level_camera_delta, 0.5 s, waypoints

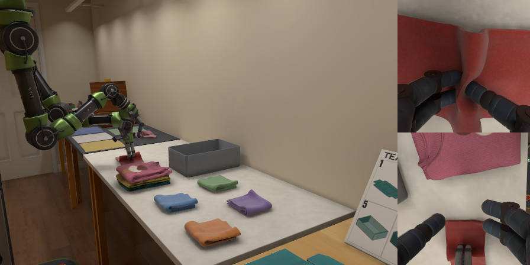R -326 336 1545, 9 99 5, -89 11 -44, 39, tips 0 -29 145, 12 28 147, -12 28 147. L -391 501 1750, 5 100 2, -42 0 91, 4, tips 0 10 141, 12 -11 144, -12 -11 144. Base. Camera 538, -1 21 98, 100 3 0

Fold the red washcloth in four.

R499500500t500500500i500500500m500500500 L502452504508505488496t500477487i500519491m500519491 B500500500
